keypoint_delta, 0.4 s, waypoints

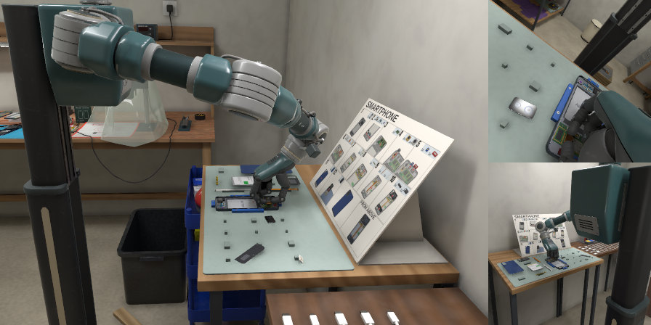R 73 449 935, 0 100 -6, -99 0 -10, 2, tips 18 34 106, 19 57 108, 7 44 65, -10 42 58, -22 41 52. Base. Camera 1306, 1 33 94, 100 -2 0

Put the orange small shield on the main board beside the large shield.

R499504500496499499505499500t500504498i501496498m500500500r499500500l500500500 B500500500
